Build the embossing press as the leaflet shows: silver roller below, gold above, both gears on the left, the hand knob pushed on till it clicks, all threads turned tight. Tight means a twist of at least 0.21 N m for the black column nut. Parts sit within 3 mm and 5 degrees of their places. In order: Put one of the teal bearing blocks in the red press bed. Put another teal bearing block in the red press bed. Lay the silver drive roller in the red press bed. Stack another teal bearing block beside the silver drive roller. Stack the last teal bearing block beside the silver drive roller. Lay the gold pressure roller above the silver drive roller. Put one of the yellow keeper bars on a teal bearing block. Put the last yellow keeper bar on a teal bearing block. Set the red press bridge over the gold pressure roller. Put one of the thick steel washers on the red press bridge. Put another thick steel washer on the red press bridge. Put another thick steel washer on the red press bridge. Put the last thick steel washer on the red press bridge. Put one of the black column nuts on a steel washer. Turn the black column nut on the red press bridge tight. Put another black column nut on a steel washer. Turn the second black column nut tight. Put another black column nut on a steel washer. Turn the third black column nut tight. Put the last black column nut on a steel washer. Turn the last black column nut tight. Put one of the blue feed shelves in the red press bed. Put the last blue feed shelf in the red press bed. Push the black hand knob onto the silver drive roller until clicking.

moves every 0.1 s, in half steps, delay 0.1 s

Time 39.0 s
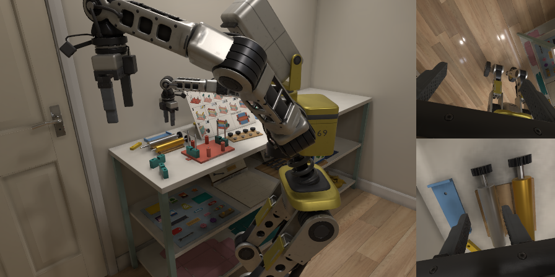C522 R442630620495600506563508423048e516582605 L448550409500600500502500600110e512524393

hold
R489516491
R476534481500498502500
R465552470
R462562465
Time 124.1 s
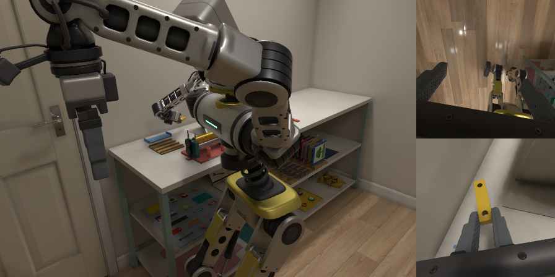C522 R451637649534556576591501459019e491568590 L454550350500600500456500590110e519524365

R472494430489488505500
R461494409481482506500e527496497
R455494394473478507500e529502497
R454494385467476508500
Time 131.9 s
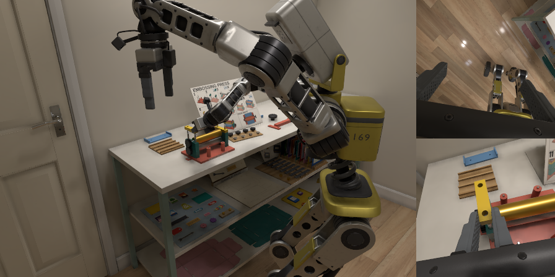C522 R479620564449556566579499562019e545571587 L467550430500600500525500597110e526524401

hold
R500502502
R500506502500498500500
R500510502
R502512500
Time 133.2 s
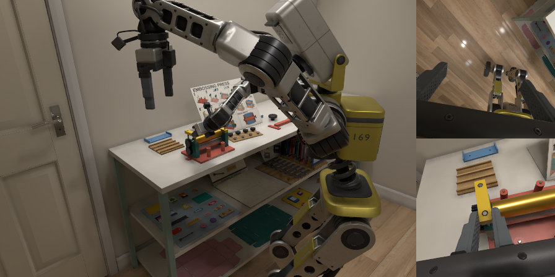C522 R479625565449556565578499562019e545573587 L467550430500600500525500597110e526524401

R498504498500500500500
R500502496500504500500
R502502498500502500500
R504502500500496500500
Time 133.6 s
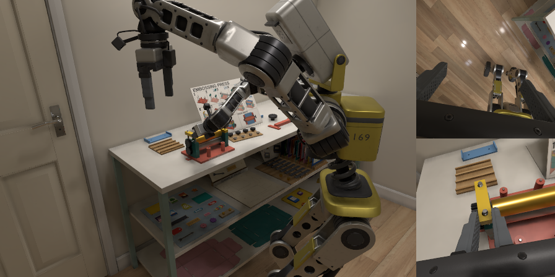C522 R479626564450556566579499561019e544574586 L467550430500600500525500597110e526524401

R504502502
R502500502500502500500
R500502504
R498502504
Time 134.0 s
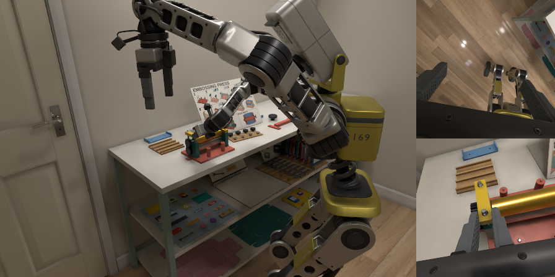C522 R479626565449556565578499562019e544574587 L467550430500600500525500597110e526524401

R498502502500500500500
hold
R500504500
R500506498
R500510498
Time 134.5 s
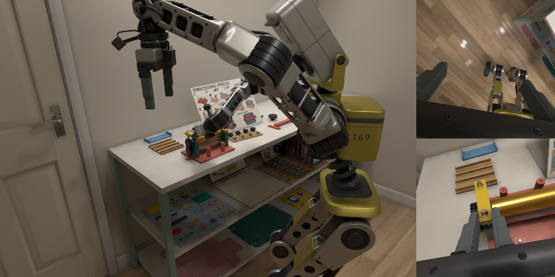C522 R479627565449556565578499562019e544575587 L467550430500600500525500597110e526524401

R500510500
R500510500
R500510500
R500510500
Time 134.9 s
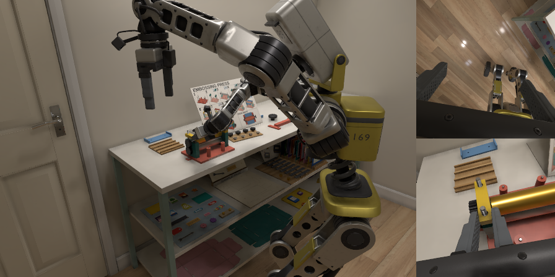C522 R479629565449556565579499562019e544576586 L467550430500600500525500597110e526524401

R500510500
R500510500
R500510500
R500508500
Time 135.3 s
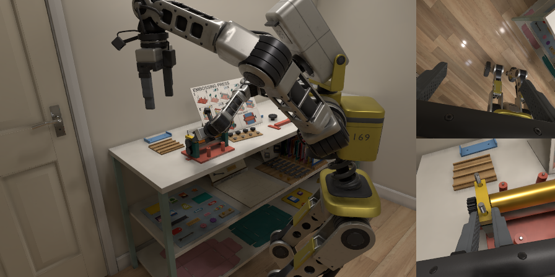C522 R479631565449556565578499562019e544577586 L467550430500600500525500597110e526524401

hold
hold
R500502500500500500511
hold
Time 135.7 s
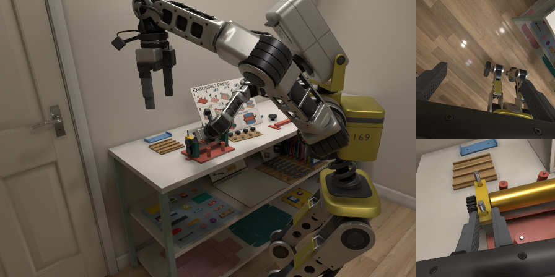C522 R479632565449556565578499562019e544578586 L467550430500600500525500597110e526524401

hold
hold
R500488500
R500466500
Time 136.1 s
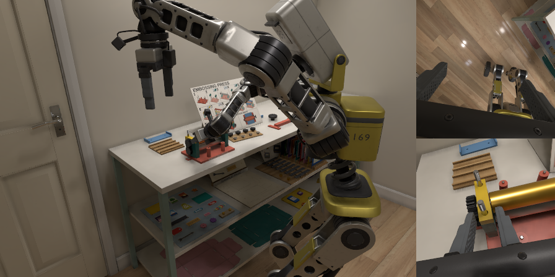C522 R479632565449556565578499562030e544578586 L467550430500600500525500597110e526524401

R505440505498496498500e518460518
R516414514495488495500e540446535
R537408531491482493500e574446557
R558420549489476489500
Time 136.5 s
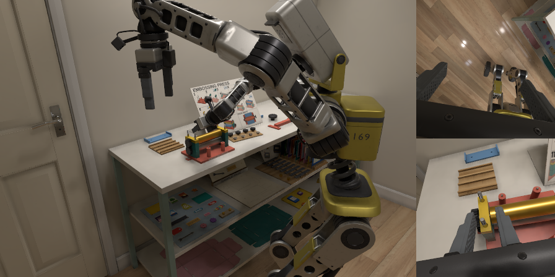C522 R481617567446559561574499567030e548570590 L467550430500600500525500597110e526524401

R573432563488472486517
R578436568488470486500
R582446569488468484500
R588460571488466480500
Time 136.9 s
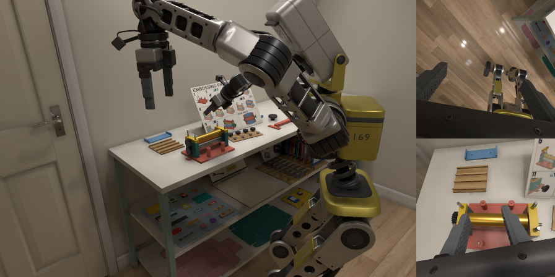C522 R495604579442568545561499579047e577565606 L467550430500600500525500597110e526524401

R591480576489464478500
R595498578491462479500
R595516578491460477500
R595530576493460475500
